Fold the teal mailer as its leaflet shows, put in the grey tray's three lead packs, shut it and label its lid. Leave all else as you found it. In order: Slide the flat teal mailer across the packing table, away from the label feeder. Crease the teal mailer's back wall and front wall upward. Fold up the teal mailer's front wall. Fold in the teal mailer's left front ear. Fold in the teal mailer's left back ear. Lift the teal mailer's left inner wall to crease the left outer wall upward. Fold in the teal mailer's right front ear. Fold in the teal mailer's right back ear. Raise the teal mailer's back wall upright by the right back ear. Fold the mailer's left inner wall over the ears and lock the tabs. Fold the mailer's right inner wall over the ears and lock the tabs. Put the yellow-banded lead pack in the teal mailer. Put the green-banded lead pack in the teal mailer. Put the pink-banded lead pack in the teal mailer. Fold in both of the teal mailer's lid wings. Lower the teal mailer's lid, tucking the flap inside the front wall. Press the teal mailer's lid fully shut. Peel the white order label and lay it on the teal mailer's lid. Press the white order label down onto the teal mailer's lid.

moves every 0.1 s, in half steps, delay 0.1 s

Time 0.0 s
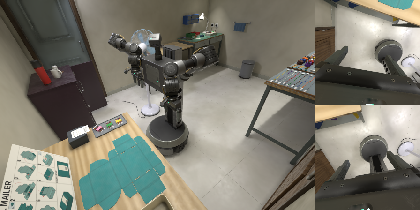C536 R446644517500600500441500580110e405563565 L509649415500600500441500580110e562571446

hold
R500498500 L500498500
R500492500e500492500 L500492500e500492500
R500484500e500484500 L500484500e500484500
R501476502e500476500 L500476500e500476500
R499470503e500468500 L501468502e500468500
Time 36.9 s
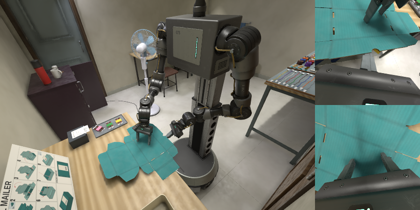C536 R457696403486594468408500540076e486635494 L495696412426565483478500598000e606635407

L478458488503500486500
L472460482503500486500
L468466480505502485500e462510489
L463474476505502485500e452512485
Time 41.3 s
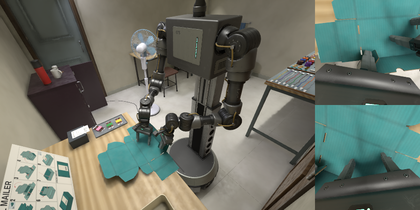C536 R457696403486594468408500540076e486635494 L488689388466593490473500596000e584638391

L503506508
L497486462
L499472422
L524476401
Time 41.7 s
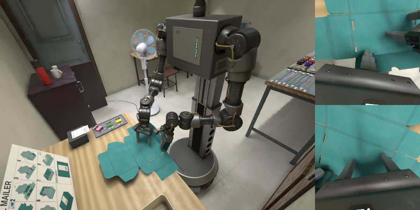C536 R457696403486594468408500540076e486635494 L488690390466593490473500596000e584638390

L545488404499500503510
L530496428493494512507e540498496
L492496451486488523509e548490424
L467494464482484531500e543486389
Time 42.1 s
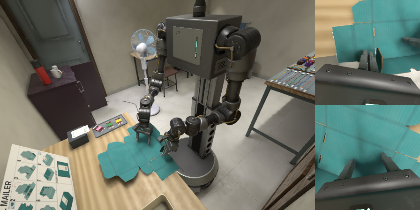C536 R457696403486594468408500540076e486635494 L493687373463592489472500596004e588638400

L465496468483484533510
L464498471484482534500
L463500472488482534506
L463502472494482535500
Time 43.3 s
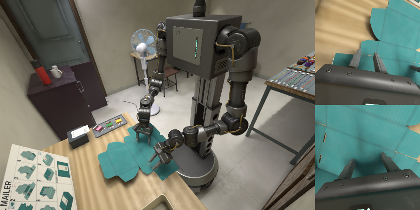C536 R457696403486594468408500540076e486635494 L474688357437576481452482586036e584636379

L476506485534508475504
L476506485534508475500
L476508485532506477506
L472518482526500485500
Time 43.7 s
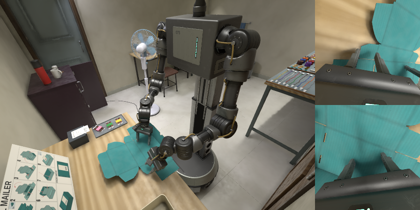C536 R457696403486594468408500540076e486635494 L469689353449586502452470583044e566633374

L472528482521494496500
L482524488
hold
L499502498
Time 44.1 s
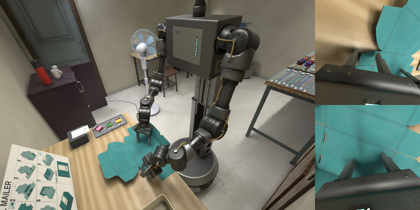C536 R457696403486594468408500540076e486635494 L464693350454588514449461577050e554629369

hold
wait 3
L497502499
hold
hold
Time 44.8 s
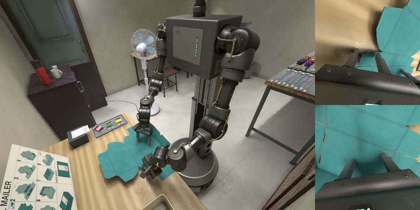C536 R457696403486594468408500540076e486635494 L464693350454588514449461577050e554629369

L498502501
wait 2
L497500502
L493502507
L490502511
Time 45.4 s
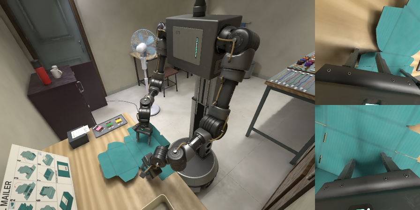C536 R457696403486594468408500540076e486635494 L464693351454588514449461577050e554629369

L490498514
L494484516
L494468520
L490462533
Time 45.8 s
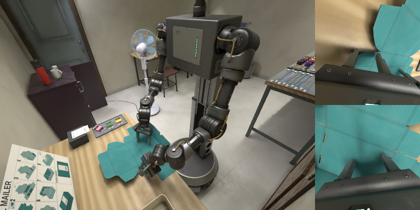C536 R457696403486594468408500540076e486635494 L463692352454588513449462577051e554629370

L486464540
L484472549
L487476549503500501500
L499482553
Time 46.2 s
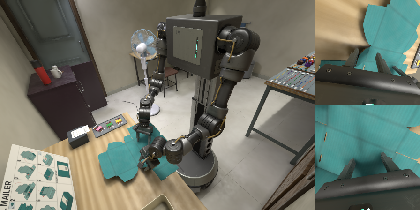C536 R458696404486594468408500540076e486635494 L461685358454588513449462577050e553630374

L511486555
L506496558
L493504559
L479518556
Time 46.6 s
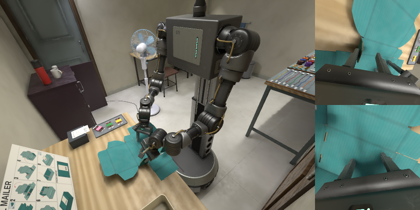C536 R458696404486594469408500540076e486635494 L462682369454587514449461577050e555633382

L475530550
L472544535
L474550522
L481534508
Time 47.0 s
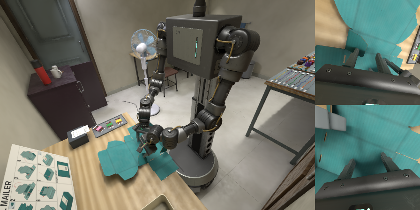C536 R458696404486594468408500540076e486635494 L458687379454588514449461577050e555633385

L494510499
L518466484
L540436467
L560436438
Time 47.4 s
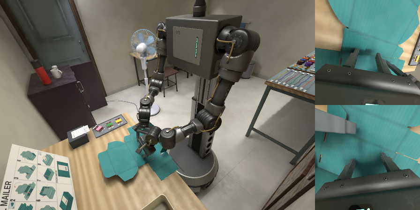C536 R458696404486594468408500540076e486635494 L457689380454588514449461577050e554633385

L569456422500500500486
L579472442501502497500e525502472
L589474471500502496475e551500443
L587482491491508497500e581496419
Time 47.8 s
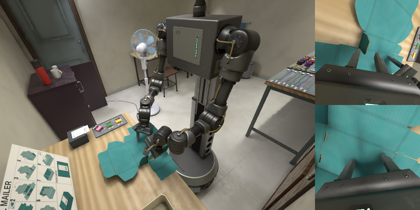C536 R458696403486594469408500540076e486635494 L470678368453587514449461577036e558634384

L582496494479516497489e596492421
L568508494471524500500e597488437
L558514494468526502494e595488455
L552516492466526506500e603492479
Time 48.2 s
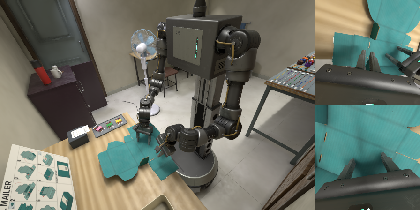C536 R458696403486594469408500540076e486635494 L485677367455589507456471585013e575633370

L553518494466522510495e616494503
L551520498469514515500e627494530
L552522500473502517500e626494554
L553524501477492520500e615496578
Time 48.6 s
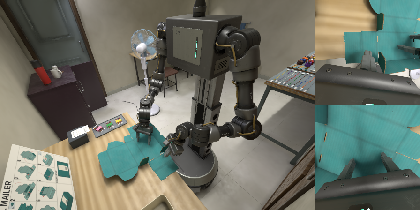C536 R458696403486594469408500540076e486635494 L496680366450587494470489595000e596632369

L558526501479484523500e602496603
L563532502481478526500e588492614
L562542500481472529500e571488609
L559554500481472529500e549488597
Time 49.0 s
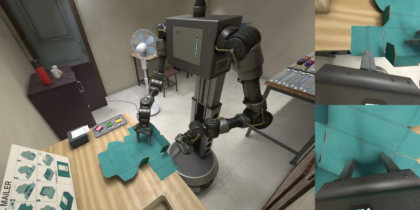C536 R458696403486594469408500540076e486635494 L507685367440577479464497593000e616631386

L537576495483478525500e512500571
L510594489487488520500
L477578479491494515500
L456538469494498509500
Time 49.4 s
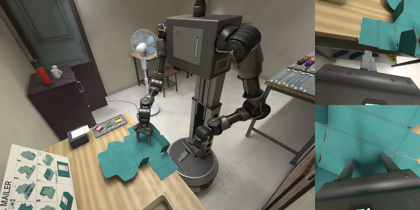C536 R458696403486594468408500540076e486635494 L515698367432563462451500587000e620630400

L461492473
L480460484
L493442500
L494436506
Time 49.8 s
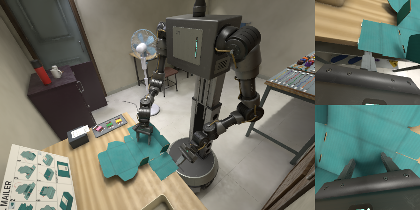C536 R458696403486594469408500540076e487635494 L508700362430559460451500587000e614633399

L489438512
L485440517
L477444524
L474448529
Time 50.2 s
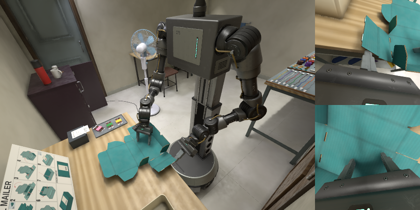C536 R458696403486594468408500540076e486635494 L507687364430559460451500587000e617631400

L468454532
R501514502 L465458534
L461464539
L461470542
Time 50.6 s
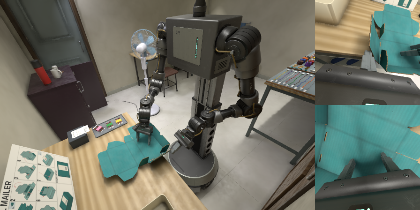C536 R458696403486594468409500540076e486635494 L502678371430559460451500587000e615632406

L471482533
L487494513
L515518479
L542544444
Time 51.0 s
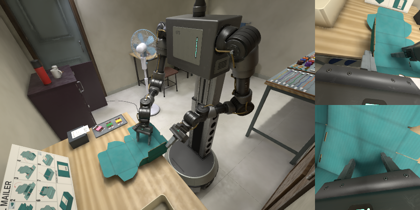C536 R458696403486594468409500540076e486635494 L497674377430559460451500587000e610634413

L556574428
L552588433
L532566458
L514532481
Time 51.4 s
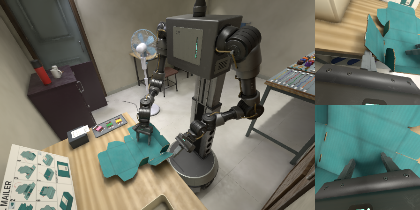C536 R458696403486594469409500540076e486635494 L506686366430559460451500587000e617632402

hold
hold
L525488527506502491500
L544474553511506484500
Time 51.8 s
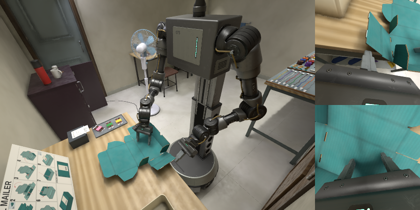C536 R458696403486594468409500540076e486635494 L508690363430559460451500587000e617631400

L529460563514510474500e529488505
L493454555516514470500e490506492
L466448551519518466500e457520485
L458446549519520466510e438526485
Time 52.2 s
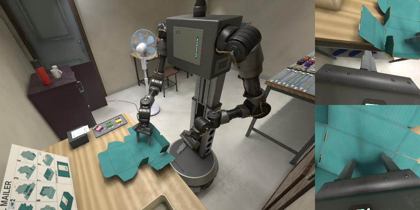C536 R458696403486594468409500540076e486635494 L513683374437571469456499590000e622630401

L443450549516522470508
L426462548513526472515
L406482535506528477500
L392498525502528482524
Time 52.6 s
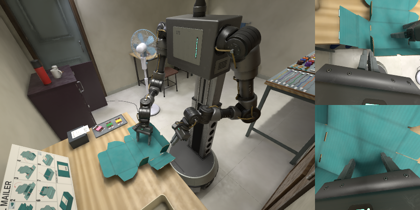C536 R458696403486594468409500540076e486635494 L503674383450585486469497595006e607635399

L385510517499528484500
L390520514500528486536
L416542502499522487500
L448566493501516487540
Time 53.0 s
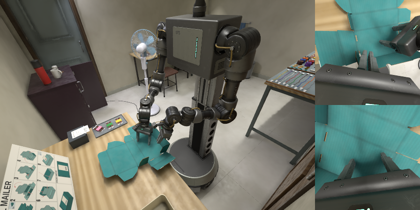C536 R458696403486594468409500540076e486635494 L482675387458591495487500599006e580639405

L472578490501512490536
L482574490502508492500
L488564493500506496500
L495550496
